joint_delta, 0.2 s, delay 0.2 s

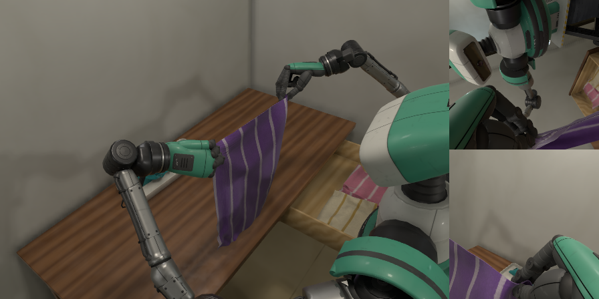R joints 52 74 -5 126 95 -62 40, 455 -188 1200, 21 59 -78, 91 18 38, 0, tips 15 41 125, 24 48 125, 6 48 125, -10 43 56, -22 41 51. L joints 87 44 -42 80 146 -104 -130, 462 130 1204, 18 -89 -43, 98 19 1, 0, tips 16 -42 124, 23 -47 125, 6 -44 124, -10 -43 56, -22 -42 51. Torso joints 221. Base. Camera 80 603 1708, 47 -63 -62, -82 -57 -4

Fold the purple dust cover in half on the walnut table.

R261516656555453580486500t504531485i496486494m498486492r500500500l501499501 L443544498568465556496500t503471486i495514493m499512493r500501500l501501500 B500500500
